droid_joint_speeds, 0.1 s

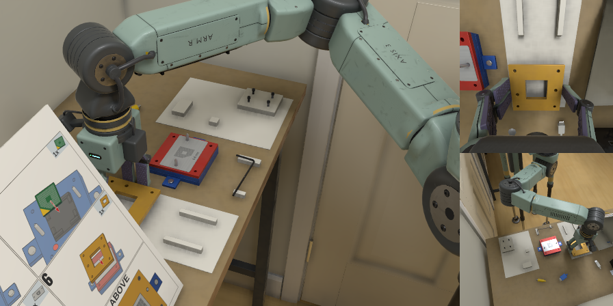R joints 64 104 -85 105 -75 91 55, 703 -84 23, 0 0 -100, 24 97 0, 90. Torso joints 546. Base. Camera 494 461 594, 6 -76 -64, -99 -10 3

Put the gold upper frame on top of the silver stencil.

[0.00, 0.05, 0.07, -0.03, 0.07, 0.05, -0.02, 0.34, 0.000, 0.000, 0.000, 0.00]
